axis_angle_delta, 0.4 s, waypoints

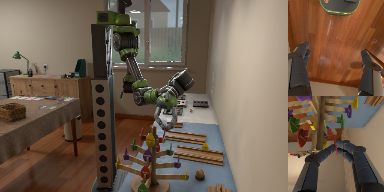R 318 -789 1071, -8 -67 -74, 100 -10 -1, 0, tips 0 -7 143, 12 7 146, -12 6 146. L 17 421 887, 0 0 -100, -100 0 0, 126, tips 0 75 145, 12 -74 147, -12 -74 147. Base. Camera 273 -1616 1404, -5 97 -24, 100 5 0

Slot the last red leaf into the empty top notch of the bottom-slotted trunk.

right position: -0.5 0.1 -1.1; rotation: -0.03 -0.99 0.13 1.5; thumb: 0.0 2.7 -1.7; index: 0.0 -2.6 -1.5; middle: 0.0 -2.5 -1.5
left position: 0.0 0.0 0.0
base: 0.0 0.0 0.0
